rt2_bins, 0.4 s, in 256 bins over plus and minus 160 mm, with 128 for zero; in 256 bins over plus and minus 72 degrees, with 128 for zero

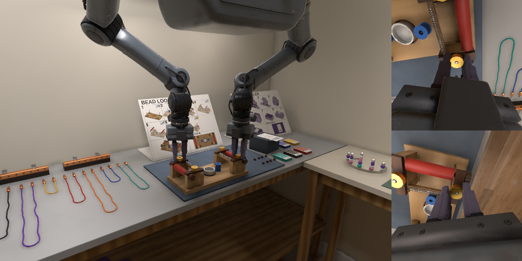R 182 -246 102, 0 0 -100, -92 -40 0, 24. L 283 -36 102, 0 0 -100, 35 94 0, 24. Base. Camera -459 417 457, 78 -56 -28, -57 -82 2

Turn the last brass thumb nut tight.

0 128 128 128 128 128 47 206 128 128 128 128 129 44 207 128 128 128
